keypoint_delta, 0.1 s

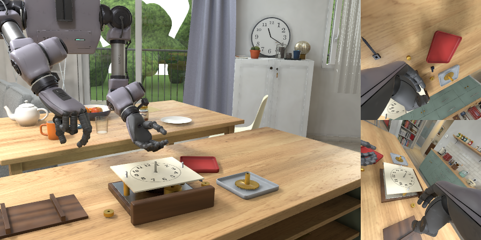R -270 270 885, 0 100 0, 95 0 -31, 40, tips 15 19 124, 23 74 125, 5 74 125, -11 40 66, -27 38 59. L -48 324 1114, 75 -5 -65, -4 -100 3, 16, tips 15 -31 124, 22 -62 125, 5 -62 125, -12 -63 122, -32 -64 109. Base. Camera 1301, 1 23 97, 100 -2 0

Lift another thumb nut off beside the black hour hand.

R500500500503500499495500502t500500500i500500500m500499500r500500500l500500500 L492535485498500499498500499t500500500i500500500m500500500r500499500l500500500 B500500500
